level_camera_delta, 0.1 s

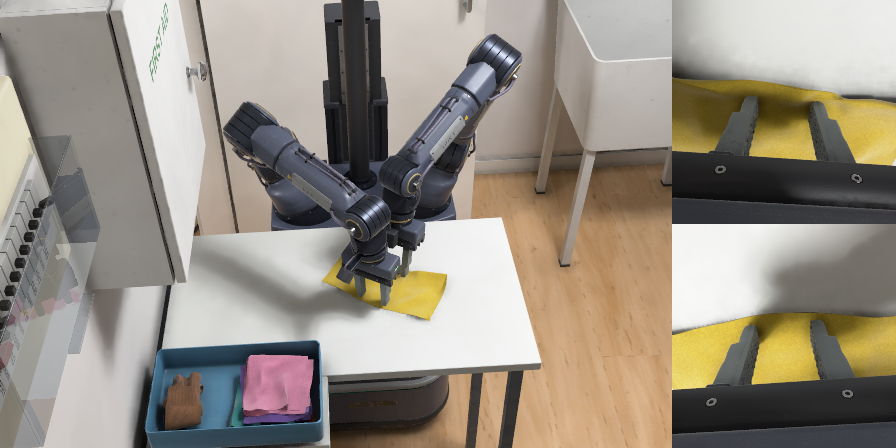R 13 1274 1215, 3 100 6, -87 0 49, 44. L 58 1274 1294, -8 99 -14, 87 0 -49, 43. Base. Camera 2169, -3 66 75, 100 5 0

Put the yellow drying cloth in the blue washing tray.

R500500500500500500494 L500502500500500500494 B500500500
